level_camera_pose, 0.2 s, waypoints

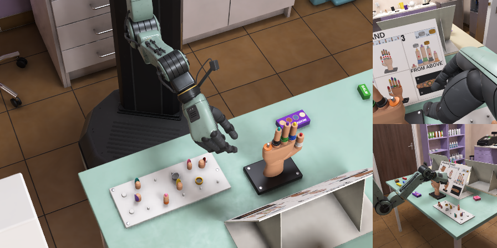R 145 1368 990, 69 72 -7, -9 -1 -100, 13, tips 19 33 149, 21 79 150, 8 52 90, -13 48 80. Base. Camera 1562, 1 79 61, 100 -1 0
R536842497569572493491499400013t500500500i500500500m500500500r500500500 B500500500

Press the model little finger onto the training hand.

R527846496566573483476500403013i499500500r500500499
